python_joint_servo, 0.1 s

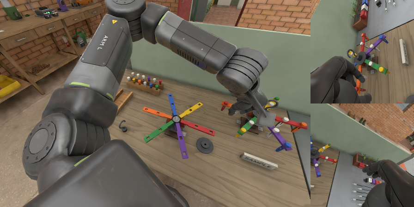R joints 118 53 -61 98 -94 112 -137, 416 -291 509, 0 0 -100, 100 0 0, 96, tips 15 -12 123, 21 106 124, 4 106 125, -13 107 122, -28 104 102. L joints 115 32 -107 119 68 -61 55, 441 37 238, 13 16 -98, -79 61 0, 14, tips 15 -26 124, 15 -68 126, 6 -44 74, -10 -40 66, -21 -39 59. Torso joints 320. Base. Head 45 48. Camera 60 46 589, 45 48 -75, 71 -71 -2
right.servo_j([2.064, 0.921, -1.056, 1.713, -1.633, 1.956, -2.391])
right.gripper.move(0.096)
right.move_thumb(0.015, -0.012, 0.123)
right.move_index(0.021, 0.106, 0.124)
right.move_middle(0.004, 0.106, 0.125)
right.move_ring(-0.013, 0.107, 0.122)
right.move_little(-0.028, 0.104, 0.102)
left.servo_j([2.015, 0.560, -1.868, 2.082, 1.187, -1.063, 0.960])
left.gripper.move(0.014)
left.move_thumb(0.015, -0.026, 0.124)
left.move_index(0.015, -0.068, 0.126)
left.move_middle(0.006, -0.044, 0.074)
left.move_ring(-0.010, -0.040, 0.066)
left.move_little(-0.021, -0.039, 0.059)
torso.move(0.320)
base.move(0.000, 0.000, 0.000)
head.move(0.786, 0.839)

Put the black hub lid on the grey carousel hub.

right.servo_j([2.063, 0.923, -1.057, 1.712, -1.634, 1.954, -2.396])
left.servo_j([2.014, 0.556, -1.868, 2.078, 1.188, -1.062, 0.960])
left.move_index(0.015, -0.068, 0.125)
left.move_ring(-0.010, -0.040, 0.065)
base.move(0.000, 0.001, 0.000)
head.move(0.784, 0.838)
